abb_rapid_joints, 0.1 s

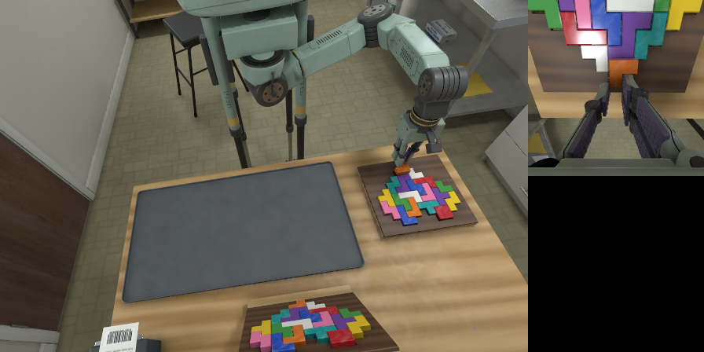R joints -105 103 76 109 73 99 -6, 526 334 57, 0 0 -100, -2 -100 0, 16. Torso joints 589. Base. Camera 942 -56 704, -56 0 -83, 14 98 -10
MoveAbsJ [-104.6,102.9,75.5,109.1,72.9,99.1,-6.4], vmax, fine, tool0;
g_MoveTo 16.2;
Set_torso [588.8];
Set_base [0.0,0.0,0.0];

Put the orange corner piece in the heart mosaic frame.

MoveAbsJ [-105.0,102.5,75.8,109.2,73.2,98.9,-6.1], vmax, fine, tool0;
g_MoveTo 9.3;
Set_base [-0.1,0.0,0.0];
